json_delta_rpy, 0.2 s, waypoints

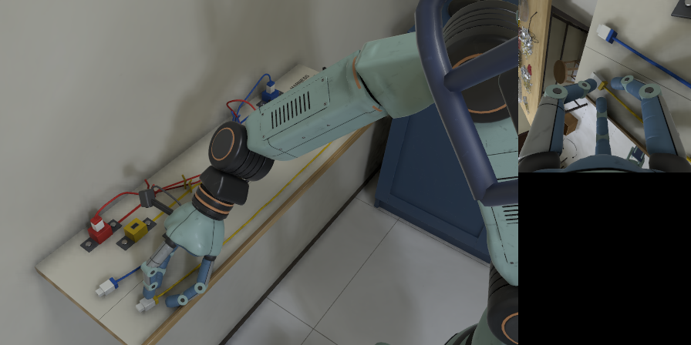R 442 253 18, 17 65 -74, -19 -72 -67, 28, tips 0 -22 146, 20 7 146, -21 6 147. Base. Camera 65 558 728, 39 -60 -70, -84 -55 0

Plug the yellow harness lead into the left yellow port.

{"arm": {"position": {"x": 0.0, "y": 1.9, "z": -5.9}, "rotation": {"roll": 0.0, "pitch": 0.0, "yaw": 0.3}, "grip": 0.00, "thumb": {"thumb_x": 0.0, "thumb_y": 0.4, "thumb_z": 0.0}, "index": {"index_x": -17.9, "index_y": -5.4, "index_z": -4.2}, "middle": {"middle_x": 20.0, "middle_y": -4.9, "middle_z": -7.0}}, "base": {"forward": -0.2, "left": 0.3, "turn_left": 0.0}}
